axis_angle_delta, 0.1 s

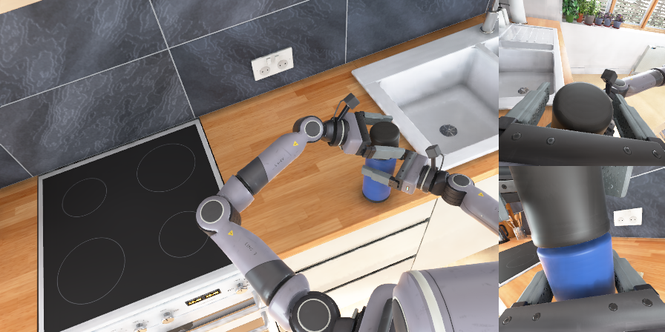R 521 270 146, 14 99 0, 99 -14 0, 76. L 527 236 240, 46 -83 -32, -87 -48 0, 94. Camera -154 147 1014, 49 38 -78, 43 -89 -16

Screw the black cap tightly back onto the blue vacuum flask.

right position: 0.0 0.1 0.0; rotation: 0.90 0.42 0.14 0.4; gripper: 9.4
left position: 0.0 0.0 0.0; rotation: 0.58 0.55 -0.60 0.1; gripper: 5.4
